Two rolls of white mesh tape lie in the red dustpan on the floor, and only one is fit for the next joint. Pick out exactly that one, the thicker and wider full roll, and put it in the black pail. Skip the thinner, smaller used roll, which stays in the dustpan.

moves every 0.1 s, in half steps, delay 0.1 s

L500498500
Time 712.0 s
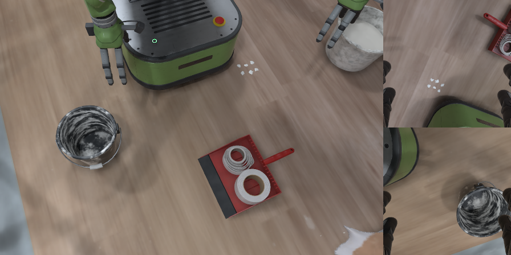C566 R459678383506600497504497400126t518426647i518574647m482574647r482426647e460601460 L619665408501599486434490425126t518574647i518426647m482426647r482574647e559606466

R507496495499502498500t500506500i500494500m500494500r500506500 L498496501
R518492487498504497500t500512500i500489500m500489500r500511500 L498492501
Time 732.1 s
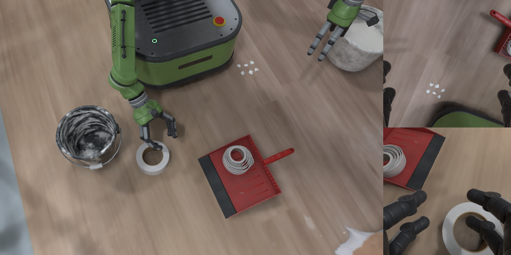C566 R492736345550568446427500432046t518469647i518531647m482531647r482469647e458655445 L619680408501599486434490425126t518574647i518426647m482426647r482574647e563646463

R497510502
R496528505
R496546505
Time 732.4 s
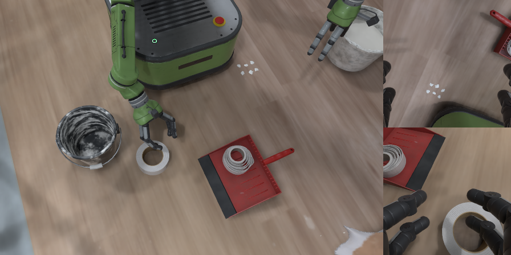C566 R492736345550568446427500432046t518469647i518531647m482531647r482469647e458656445 L619680408501599486434490425126t518574647i518426647m482426647r482574647e563646463

R496558505
R498562504
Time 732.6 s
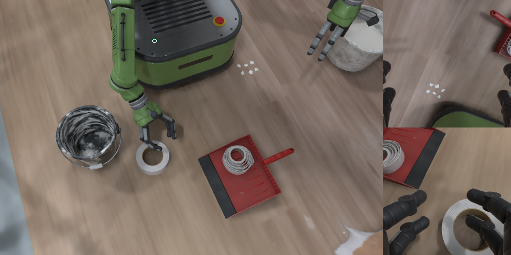C566 R492741345550568446427500432046t518469647i518531647m482531647r482469647e458656443 L619680408501599486434490425126t518574647i518426647m482426647r482574647e563646463

R501562502
R503556498
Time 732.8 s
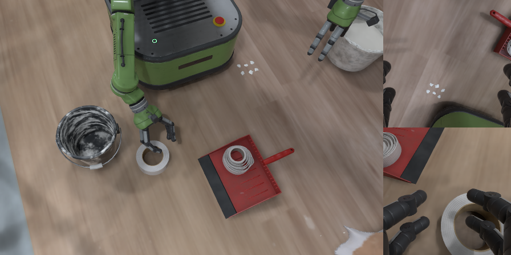C566 R492748346550568446427500432046t518469647i518531647m482531647r482469647e458657439 L619680408501599486434490425126t518574647i518426647m482426647r482574647e563646463

R502548496
R502538496
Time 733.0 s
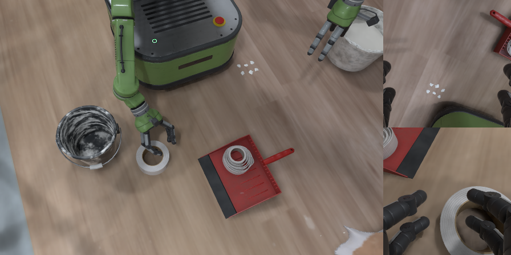C566 R492754345550568446427500432046t518469647i518531647m482531647r482469647e459658434 L619680408501599486434490425126t518574647i518426647m482426647r482574647e563646463

R503530498
R503520498
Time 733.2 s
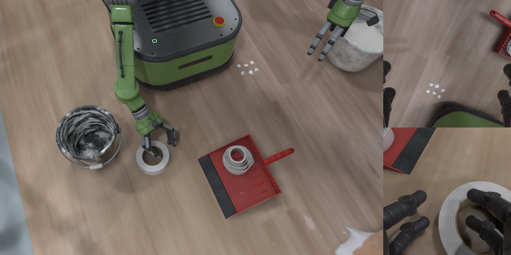C566 R492758345550568446427500432046t518469647i518531647m482531647r482469647e459658430 L619680408501599486434490425126t518574647i518426647m482426647r482574647e563646463

R502510499
R500504500
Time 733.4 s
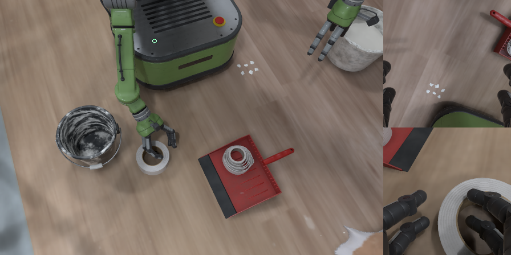C566 R492761345550568446426500432046t518469647i518531647m482531647r482469647e459658427 L619680408501599486434490425126t518574647i518426647m482426647r482574647e563646463

hold
hold
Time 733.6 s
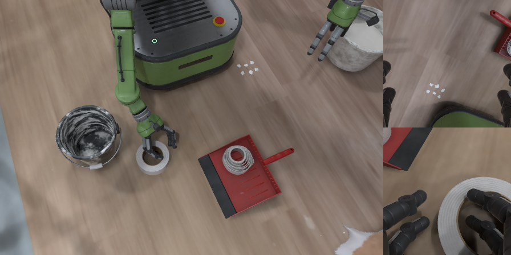C566 R493762345550568446427500432046t518469647i518531647m482531647r482469647e459658426 L619680408501599486434490425126t518574647i518426647m482426647r482574647e563646463

hold
Rt500515500i500498500m500493502r500507502
Ri500499500m500485497r500515497
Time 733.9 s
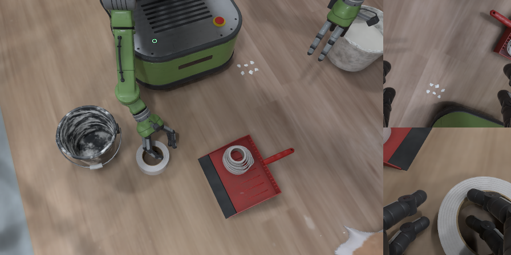C566 R492762345550568446427500432046t518469647i518531647m482531647r482469647e459658426 L619680408501599486434490425126t518574647i518426647m482426647r482574647e563646463

Rt500513499i500498500
Ri500494500m500485496r500515496
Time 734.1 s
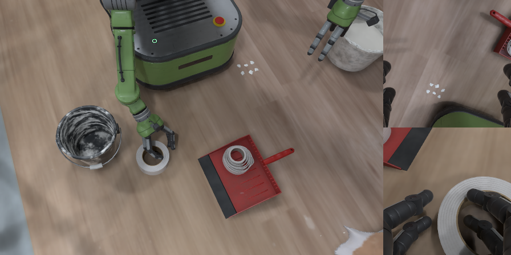C566 R492762345550568446426500432038t518477647i518531647m482528648r482472648e459658426 L619680408501599486434490425126t518574647i518426647m482426647r482574647e563646463

Rt500502500i500493502m500486495r500514495
Rm500486494r500514494
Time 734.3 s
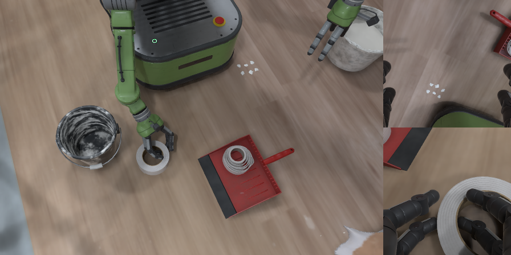C566 R492762345550568446426500432030t518484647i518530647m482518645r482482645e459658426 L619680408501599486434490425126t518574647i518426647m482426647r482574647e563646463

Ri500494502m500486494
Ri500493501r500513495
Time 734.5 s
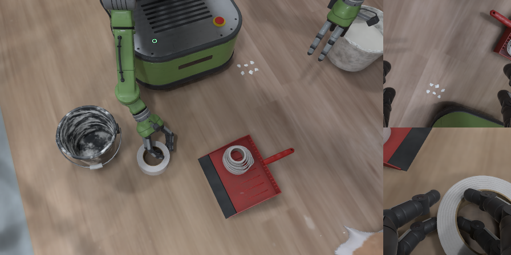C566 R492761344550568446426500432026t518485647i518527648m482517645r482483645e459658426 L619680408501599486434490425126t518574647i518426647m482426647r482574647e563646463

Ri500492501
Ri500493500
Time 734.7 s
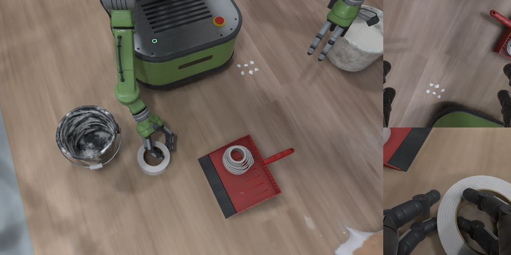C566 R492761344550568446426500432025t518485647i518526649m482516645r482484644e459658426 L619680408501599486434490425126t518574647i518426647m482426647r482574647e563646463

Ri500494500
hold
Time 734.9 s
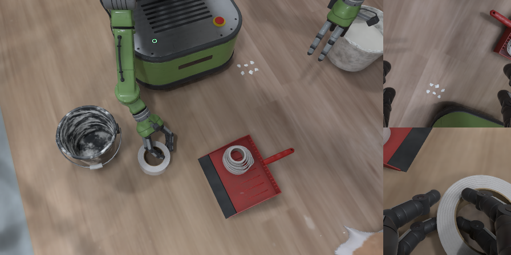C566 R492761344550568445426499432024t518485647i518525650m482516645r482483644e459658426 L619680408501599486434490425126t518574647i518426647m482426647r482574647e563646463

hold
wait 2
R501500502
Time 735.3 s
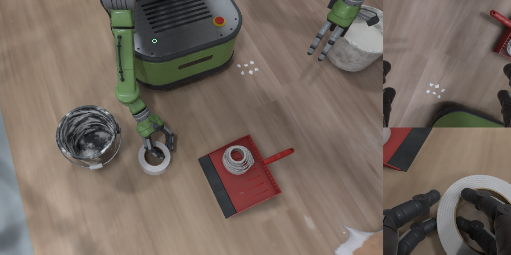C566 R492761344550568445426499432023t518485647i518525650m482516645r482483644e459658426 L619680408501599486434490425126t518574647i518426647m482426647r482574647e563646463

R501492502
R501480502
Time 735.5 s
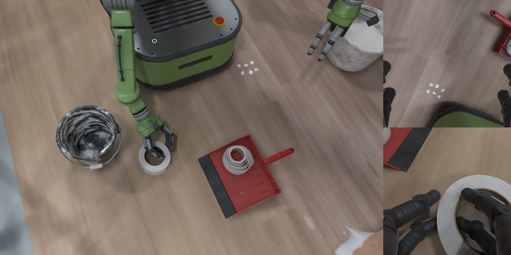C566 R492761344550568445426500432023t518485647i518524650m482516645r482483644e459658426 L619680408501599486434490425126t518574647i518426647m482426647r482574647e563646463

R500458500
R499436498i500496500e496500561
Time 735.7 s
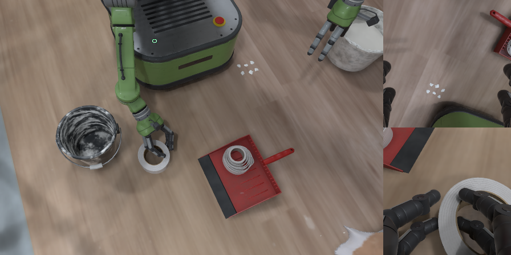C566 R493759345550568446427500432020t518485647i518521650m482516645r482484644e459658429 L619680408501599486434490425126t518574647i518426647m482426647r482574647e563646463

R494412499502504499500e497498573
R493396500505508497500e495492574
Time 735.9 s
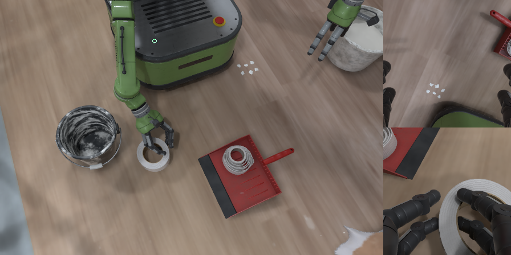C566 R492753345550568446427500432018t518485647i518520650m482516645r482484644e459658435 L619680408501599486434490425126t518574647i518426647m482426647r482574647e563646463

R490386500508516494500e498488567
R487386502512522492500e498486560
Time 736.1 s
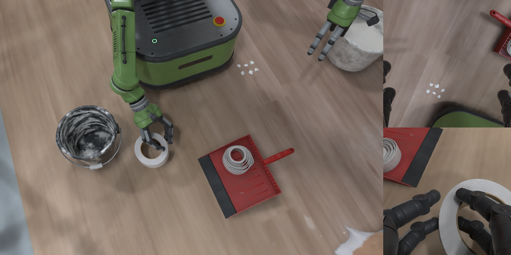C566 R492743345549569446425502434017t518485647i518518650m482516645r482484644e458658443 L619680408501599486434490425126t518574647i518426647m482426647r482574647e563646463

R482384503515528490500
R478386500516530489500
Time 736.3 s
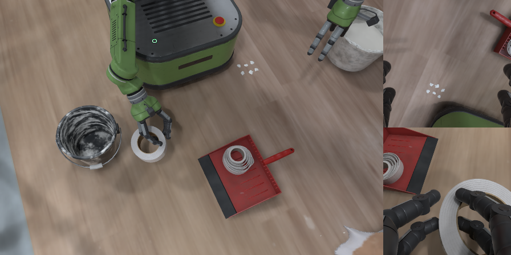C566 R490728345545570445419508442017t518485647i518518650m482516645r482484644e458656449 L619680408501599486434490425126t518574647i518426647m482426647r482574647e563646463

R473392499515532487500
R471398500515534487500
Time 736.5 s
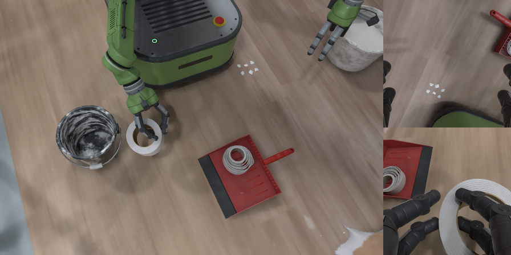C566 R488719345543572445414512450017t518485647i518518650m482516645r482484644e458654454 L619680408501599486434490425126t518574647i518426647m482426647r482574647e563646463

R467406501515534487500
R462414502515534487500
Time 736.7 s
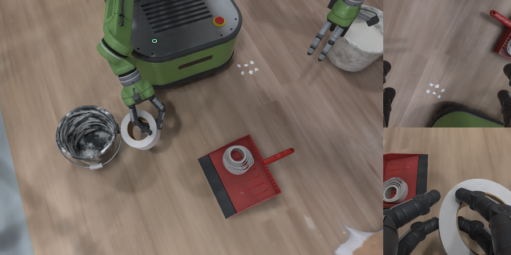C566 R483706345538573444409520464017t518485647i518518650m482516645r482484644e458652457 L619680408501599486434490425126t518574647i518426647m482426647r482574647e563646463

R460422501515536487500
R500498500500500500500
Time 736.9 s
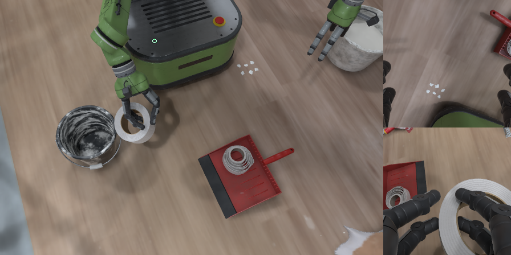C566 R479698346535575443406526477017t518485647i518518650m482516645r482484644e459651458 L619680408501599486434490425126t518574647i518426647m482426647r482574647e563646463

hold
hold
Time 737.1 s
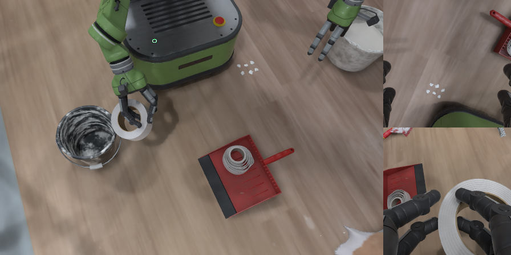C566 R478697345534575443406526478017t518485647i518518650m482516644r482484644e459650458 L619680408501599486434490425126t518574647i518426647m482426647r482574647e563646463

hold
hold
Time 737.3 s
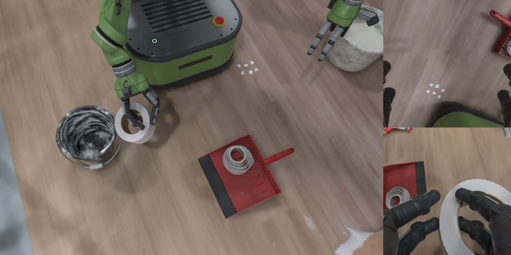C566 R480700345535574443407524474017t518485647i518518650m482516645r482484644e459651458 L619680408501599486434490425126t518574647i518426647m482426647r482574647e563646463

hold
R495500496502502499500
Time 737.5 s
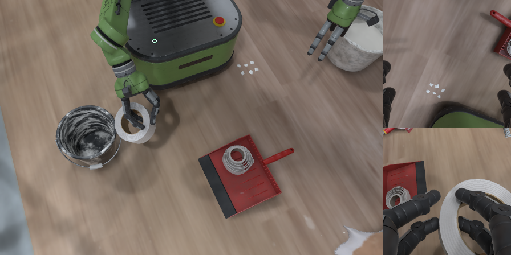C566 R480700345535574443407524474017t518485647i518518650m482516645r482484644e459651458 L619680408501599486434490425126t518574647i518426647m482426647r482574647e563646463

R489498491502506496500
R478496482505514494500
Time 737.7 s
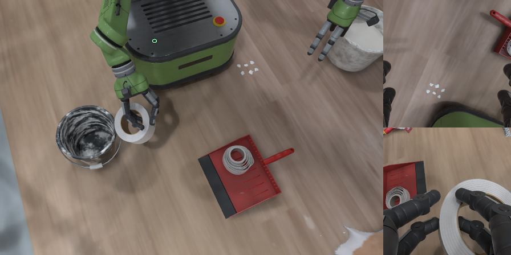C566 R479700345535575444407525475017t518485647i518518650m482516645r482484644e459651457 L619680408501599486434490425126t518574647i518426647m482426647r482574647e563646463

R466496475509520492500
R447496473512526489500
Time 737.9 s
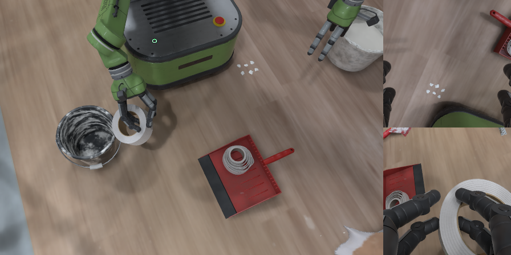C566 R477700343534575443406528481017t518485647i518518650m482516645r482484644e460651456 L619680408501599486434490425126t518574647i518426647m482426647r482574647e563646463

R432494476513528486500
R421494484513530486500
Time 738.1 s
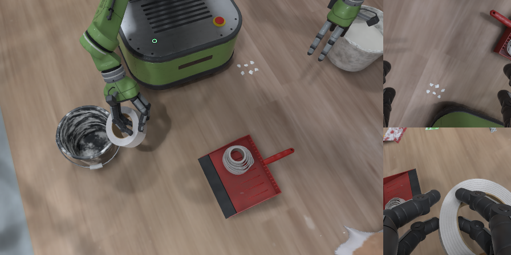C566 R471699340532576444406533491017t518485647i518518650m482516645r482484644e461652452 L619680408501599486434490425126t518574647i518426647m482426647r482574647e563646463

R416492490511530488500
R411494498511530488500
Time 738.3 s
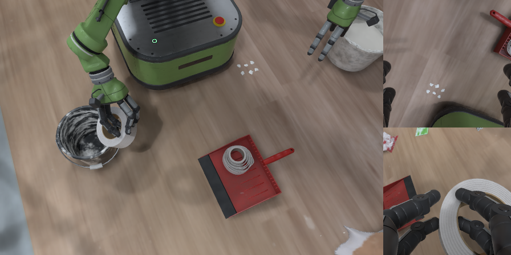C566 R463699338530577443408538503017t518485647i518518650m482516645r482484644e462652449 L619680408501599486434490425126t518574647i518426647m482426647r482574647e563646463

R407494503511530488500
R406494512512532489500
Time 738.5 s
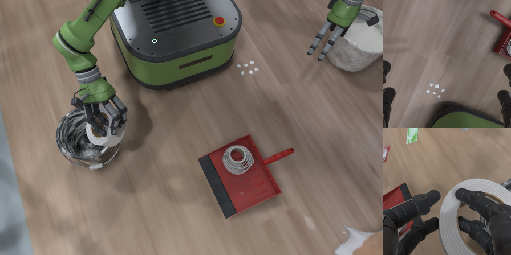C566 R456698338529577443410542511017t518485647i518518650m482516645r482484644e463652446 L619680408501599486434490425126t518574647i518426647m482426647r482574647e563646463

R408494518512532489500
R412494524511532488500
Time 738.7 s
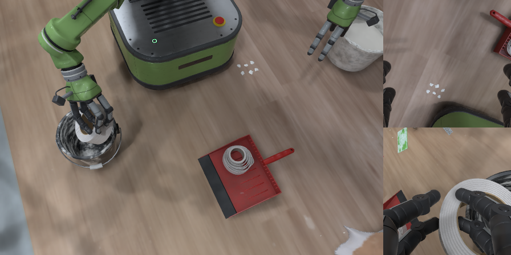C566 R443698339525578443415546526017t518485647i518518650m482516645r482484644e463652443 L619680408501599486434490425126t518574647i518426647m482426647r482574647e563646463

R417494528511530488500
R428494530509528489500
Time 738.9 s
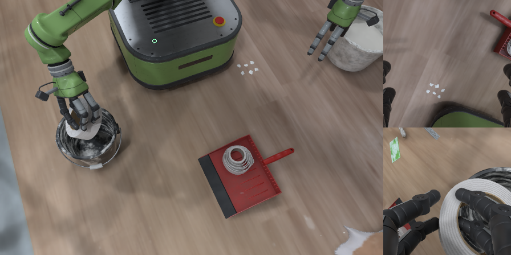C566 R434697342523579444421549536017t518485647i518518650m482516645r482484644e463651441 L619680408501599486434490425126t518574647i518426647m482426647r482574647e563646463

R443494527507524493500
R463496521505518494500
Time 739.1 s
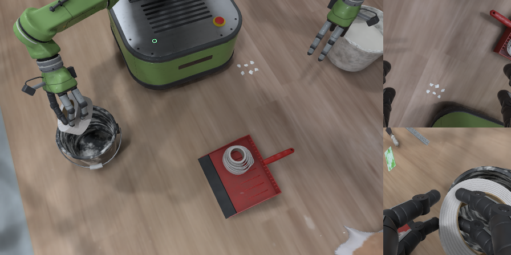C566 R428697344522580444425551543017t518485647i518518650m482516645r482484644e463651439 L619680408501599486434490425126t518574647i518426647m482426647r482574647e563646463

R479498512505512497500
R490498507
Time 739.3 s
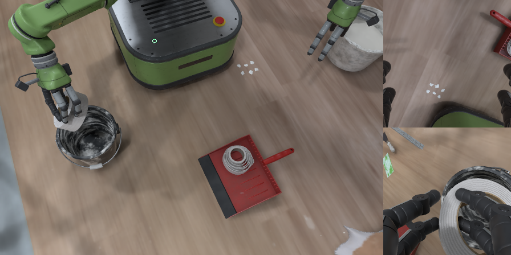C566 R424697346520580444430552549017t518485647i518518650m482516645r482484644e463651439 L619680408501599486434490425126t518574647i518426647m482426647r482574647e563646463

hold
hold
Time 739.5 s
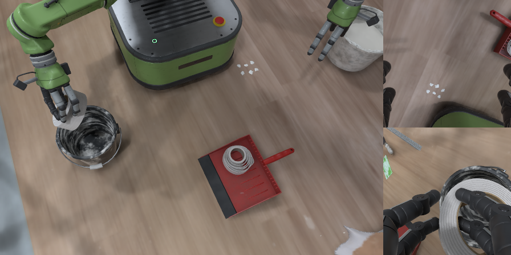C566 R423697347519581444431551551017t518485647i518518650m482516645r482484644e463651439 L619680408501599486434490425126t518574647i518426647m482426647r482574647e563646463

hold
R509502492
R517510483
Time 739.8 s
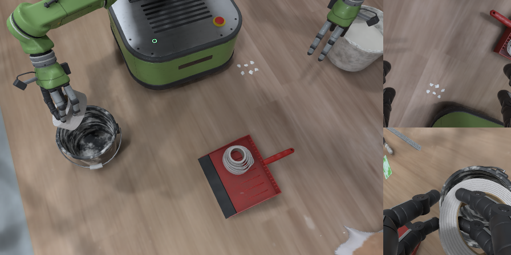C566 R423697347519581445431551551017t518485647i518518650m482516645r482484644e463651439 L619680408501599486434490425126t518574647i518426647m482426647r482574647e563646463

R526528475
R531546471
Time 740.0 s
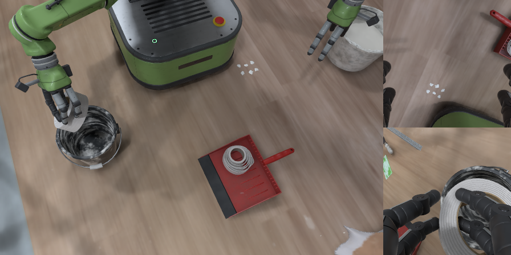C566 R425698345519581445431551551017t518485647i518518650m482516645r482484644e462651439 L619680408501599486434490425126t518574647i518426647m482426647r482574647e563646463

R527564476
R517574483
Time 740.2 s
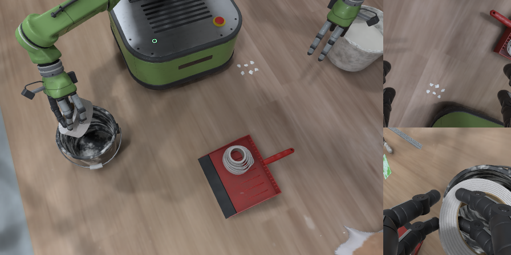C566 R428702342519581445431551552017t518485647i518518650m482516645r482484644e462652438 L619680408501599486434490425126t518574647i518426647m482426647r482574647e563646463

R510580490
R507582495
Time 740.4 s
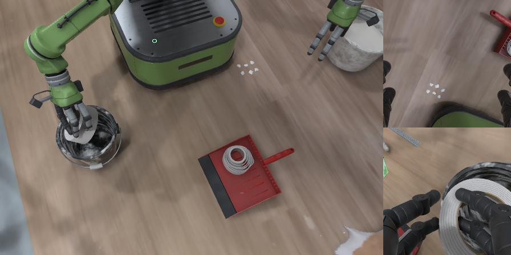C566 R430710340519581445431551551017t518485647i518518650m482516645r482484644e461653438 L619680408501599486434490425126t518574647i518426647m482426647r482574647e563646463

R504582499
R503580501
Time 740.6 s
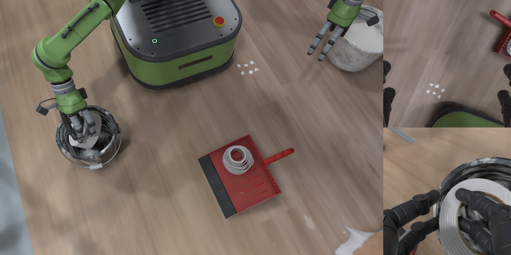C566 R431719339519581445431551551017t518485647i518518650m482516645r482484644e460654437 L619680408501599486434490425126t518574647i518426647m482426647r482574647e563646463

R501578502
R501572502
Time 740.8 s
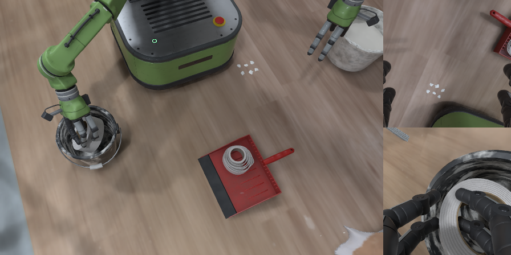C566 R431727339519581445431551551017t518485647i518518650m482516645r482484644e459655435 L619680408501599486434490425126t518574647i518426647m482426647r482574647e563646463

R500562500
R500552500
